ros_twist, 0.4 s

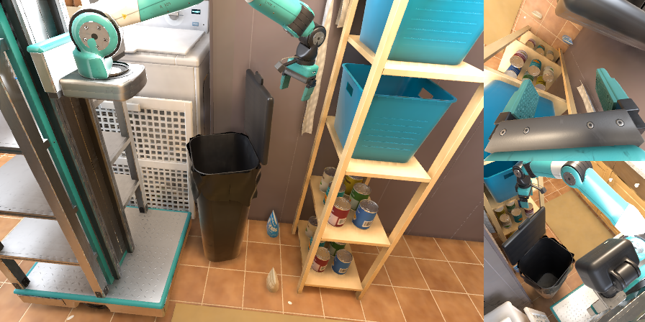R 775 121 983, -10 5 -99, -73 67 11, 88. Camera 635 -811 1340, -3 81 -59, 100 7 6

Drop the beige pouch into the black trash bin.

twist: {linear: {x: 0.074, y: -0.134, z: -0.139}, angular: {x: -0.03, y: -0.09, z: 0.68}}
gripper: {position: 0.088}
